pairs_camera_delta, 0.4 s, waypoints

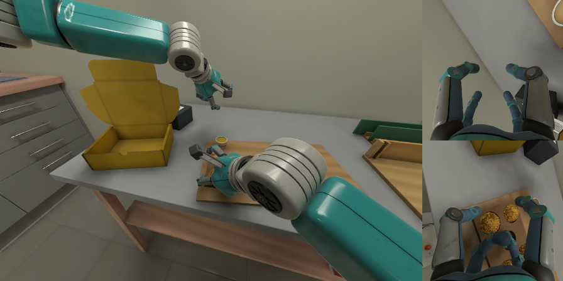R 14 84 362, -32 20 93, 90 -26 36, 55, tips 0 -34 123, 56 0 123, 0 34 124, 17 0 79. L 21 -154 491, 36 18 92, 3 98 -20, 64, tips 0 39 123, 38 0 123, 0 -38 123, -38 0 123. Base. Head 17 35. Camera 321, 0 -81 -58

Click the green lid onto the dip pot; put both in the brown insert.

R: position x=+1 y=-9 z=-7 grip=-11 thumb thumb_x=+0 thumb_y=+5 thumb_z=+0 index index_x=-12 index_y=+0 index_z=+0 middle middle_x=+0 middle_y=-7 middle_z=+0 ring ring_x=-43 ring_y=+0 ring_z=+44 | L: position x=+0 y=+0 z=+0 grip=+1 thumb thumb_x=+0 thumb_y=+0 thumb_z=+0 index index_x=+0 index_y=+0 index_z=+0 middle middle_x=+0 middle_y=+0 middle_z=+0 ring ring_x=+0 ring_y=+0 ring_z=+0
